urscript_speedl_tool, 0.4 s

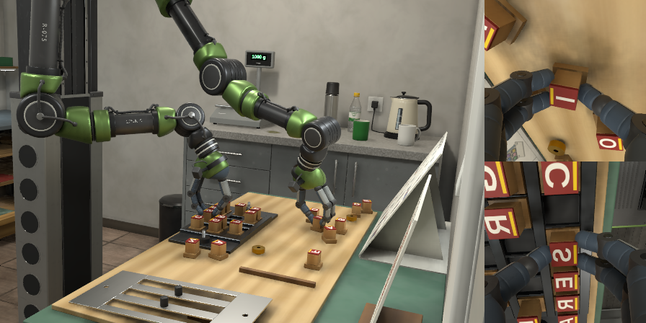R -67 385 1286, -3 100 4, -94 -4 34, 19, tips 0 -19 145, 12 17 146, -12 16 147. L 219 399 1298, 30 95 -1, -69 22 69, 20, tips 0 19 145, 12 -18 146, -12 -18 146. Base. Camera 442, 1 19 98, 100 -5 0

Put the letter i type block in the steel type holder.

speedl(in_tool([0.001, 0.001, -0.019, 0.00, 0.00, 0.00]), a=5) # right
rq_move(207) # right
set_thumb([0.000, -0.038, 0.011]) # right
set_index([0.000, 0.029, 0.009]) # right
set_middle([0.000, 0.033, 0.010]) # right
speedl(in_tool([-0.004, -0.004, -0.019, 0.00, 0.00, 0.00]), a=5) # left
rq_move(245) # left
set_thumb([0.000, -0.002, -0.002]) # left
set_index([0.000, 0.002, -0.002]) # left
set_middle([0.000, 0.000, 0.000]) # left
set_base([0.000, 0.000, 0.000])
